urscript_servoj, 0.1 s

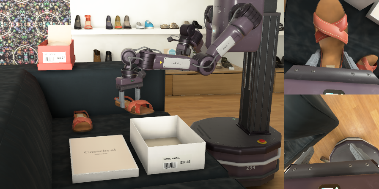R joints -4 17 -41 143 18 -113 58, 323 -57 191, 25 16 -96, -44 -86 -26, 110. L joints 42 6 13 59 -17 -103 121, 631 326 107, -2 0 -100, 89 45 -2, 67. Torso joints 403. Camera 789 1798 537, -14 -96 -25, -99 14 1
servoj([-0.0617, 0.2983, -0.7235, 2.4944, 0.3094, -1.9639, 1.0096]) # right
rq_move(0) # right
servoj([0.7393, 0.1106, 0.2187, 1.0232, -0.3054, -1.7968, 2.1032]) # left
rq_move(100) # left
set_torso([0.403])

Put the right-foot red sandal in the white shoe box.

servoj([-0.0626, 0.2990, -0.7233, 2.4941, 0.3096, -1.9629, 1.0097]) # right
servoj([0.7413, 0.1440, 0.3004, 1.0726, -0.3490, -1.8777, 1.9988]) # left
rq_move(126) # left
